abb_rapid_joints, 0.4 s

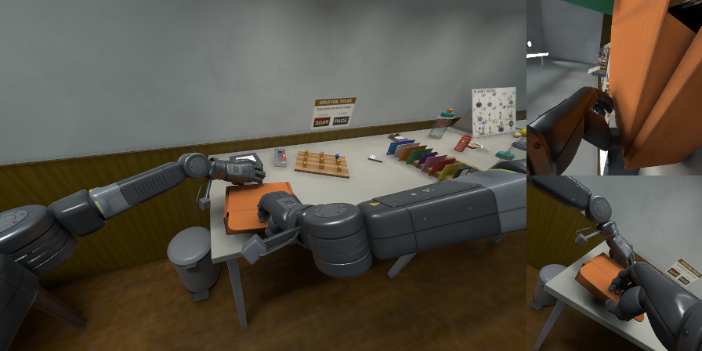R joints 125 34 -106 133 44 -66 99, 464 -11 108, 28 20 -94, 89 30 33, 17, tips 15 31 124, 21 63 125, 4 64 125, -12 63 122, -28 65 109. L joints 96 32 -86 77 108 -32 -71, 689 41 68, 64 -20 -74, 6 98 -20, 50, tips 15 -14 124, 21 -79 126, 4 -79 125, -12 -80 122, -28 -81 110. Torso joints 169. Base. Camera 183 -1 445, 82 -1 -57, -1 -100 0
T_ROB_R: MoveAbsJ [124.8,33.7,-105.9,133.0,44.0,-66.1,98.5], vmax, fine, tool0;
T_ROB_R: g_MoveTo 17.4;
T_ROB_R: Set_thumb [15.3,30.7,124.0];
T_ROB_R: Set_index [21.1,62.5,125.1];
T_ROB_R: Set_middle [3.9,63.6,125.4];
T_ROB_R: Set_ring [-12.2,63.5,121.8];
T_ROB_R: Set_little [-27.5,65.0,108.9];
T_ROB_L: MoveAbsJ [96.3,32.0,-85.6,76.7,107.9,-31.8,-71.4], vmax, fine, tool0;
T_ROB_L: g_MoveTo 50.0;
T_ROB_L: Set_thumb [15.2,-14.3,124.4];
T_ROB_L: Set_index [20.5,-79.3,125.7];
T_ROB_L: Set_middle [4.1,-79.3,125.5];
T_ROB_L: Set_ring [-12.3,-79.8,121.6];
T_ROB_L: Set_little [-27.9,-81.4,109.5];
Set_torso [168.5];
Set_base [0.0,0.0,0.0];

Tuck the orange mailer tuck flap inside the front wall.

T_ROB_R: MoveAbsJ [121.6,32.8,-107.7,135.7,34.2,-70.2,102.3], vmax, fine, tool0;
T_ROB_R: g_MoveTo 17.0;
T_ROB_R: Set_thumb [15.2,30.5,124.0];
T_ROB_R: Set_index [20.4,62.0,125.1];
T_ROB_R: Set_middle [3.9,62.5,125.3];
T_ROB_R: Set_ring [-12.2,63.6,121.8];
T_ROB_R: Set_little [-27.5,65.1,108.9];
T_ROB_L: MoveAbsJ [96.0,31.9,-85.1,76.5,108.5,-32.4,-72.3], vmax, fine, tool0;
T_ROB_L: g_MoveTo 49.9;
T_ROB_L: Set_thumb [15.1,-14.4,124.3];
T_ROB_L: Set_index [21.0,-80.1,124.8];
T_ROB_L: Set_ring [-12.2,-79.5,121.8];
Set_base [0.1,-0.1,0.0];
